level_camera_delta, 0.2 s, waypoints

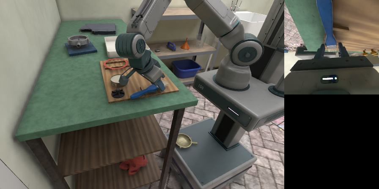R 72 342 522, 45 82 35, -60 -1 80, 45. Base. Camera 1195, 2 60 80, 100 -3 0

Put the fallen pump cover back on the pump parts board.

R500495500 B500500500
